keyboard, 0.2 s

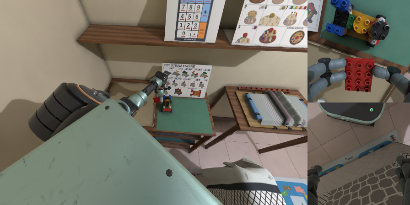R 274 997 -264, 0 100 0, 48 0 87, 126, tips 0 -75 146, 12 74 147, -12 74 147. L 46 748 536, 0 100 0, 21 0 -98, 40, tips 0 30 130, 12 -27 131, -12 -27 131. Base. Head 44 56. Camera 1685, 0 83 56, 100 0 0

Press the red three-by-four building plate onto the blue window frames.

R> d1 s1 L> d1 r1 s1 x14 B 0 4 -0.5
